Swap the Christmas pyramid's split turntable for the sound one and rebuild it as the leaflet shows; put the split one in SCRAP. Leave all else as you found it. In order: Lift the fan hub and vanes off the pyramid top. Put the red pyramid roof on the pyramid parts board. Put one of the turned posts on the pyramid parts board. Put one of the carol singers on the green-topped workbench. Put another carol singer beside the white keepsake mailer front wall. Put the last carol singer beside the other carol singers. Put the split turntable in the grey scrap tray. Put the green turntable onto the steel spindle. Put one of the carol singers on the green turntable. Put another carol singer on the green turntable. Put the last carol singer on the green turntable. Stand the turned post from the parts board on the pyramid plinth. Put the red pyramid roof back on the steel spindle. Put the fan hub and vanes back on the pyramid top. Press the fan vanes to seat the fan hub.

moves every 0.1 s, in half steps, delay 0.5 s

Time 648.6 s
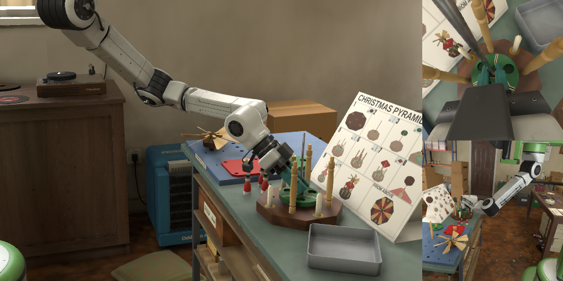C517 R560631553568567470460500408015e457578623

R500410500e518462520
R500412500e518464518
R500412500e520462516
R502410498e521458514
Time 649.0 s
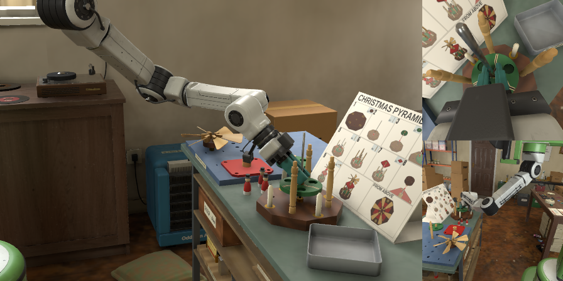C517 R560619553568567470460500408015e458574626

R502408498e523456514
R500406498e523452514
R500408498e523452512
R505426487e528460499
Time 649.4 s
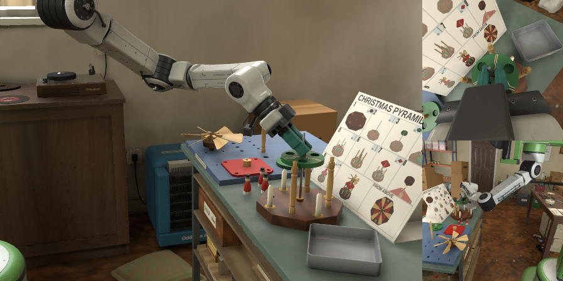C517 R560600553568567470460500408015e462566630

R509454471e533474487
R517496444e541494466
R522530421e545514445
R525558409e544526433
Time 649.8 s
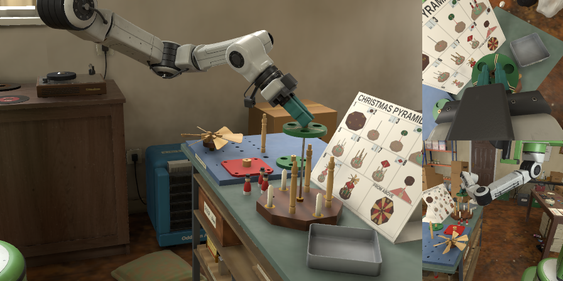C517 R560581553568567470460500408015e467556633

R525572409e539532428
R523582411e533536424
R524586413e527538423
R522590417e523536423
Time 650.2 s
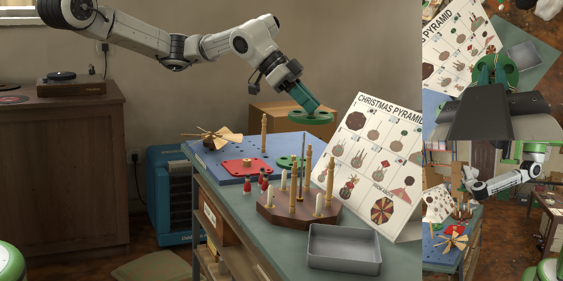C517 R563579542568567470460500408015e476554626

R522594419e518536422
R521596424e514534420
R519600428500498500500e510530419
R516604436e506528419
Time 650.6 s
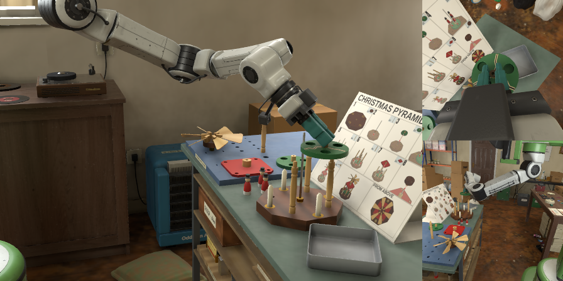C517 R568595523568567470460500408015e483561610

R515604444e500526424
R509594465e496524440
R504580483e492520459
R500556498e494514477
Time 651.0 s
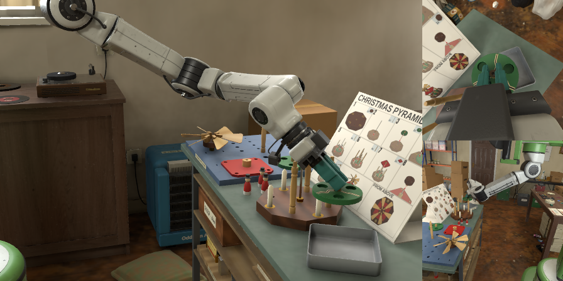C517 R573615507568568471460500408015e486568593

R498534500
R500514502
R500504500
hold
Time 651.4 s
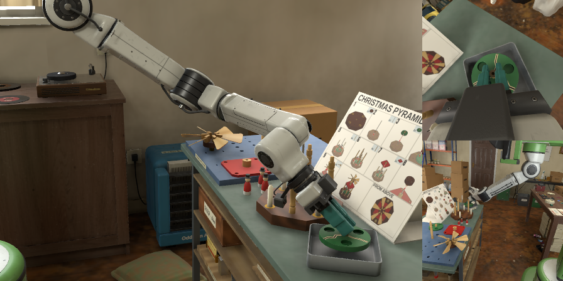C517 R575635499568567471461500408015e486573579

hold
R500500500500500500517
hold
hold
